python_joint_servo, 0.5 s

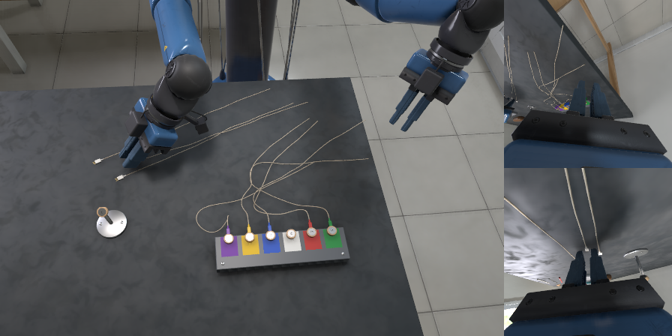R joints -18 10 91 -39 -92 74, 547 -215 23, 31 -56 -77, 88 48 0, 14. L joints 25 5 120 24 -111 -50, 476 306 114, 34 -26 -91, 59 81 -1, 14. Torso joints 717. Camera 916 14 691, -48 2 -88, -5 100 5
right.servo_j([-0.306, 0.173, 1.589, -0.681, -1.597, 1.299])
right.gripper.move(0.014)
left.servo_j([0.431, 0.096, 2.090, 0.412, -1.936, -0.866])
left.gripper.move(0.014)
torso.move(0.717)

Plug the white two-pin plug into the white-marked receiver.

right.servo_j([-0.304, 0.165, 1.585, -0.677, -1.574, 1.303])
right.gripper.move(0.000)
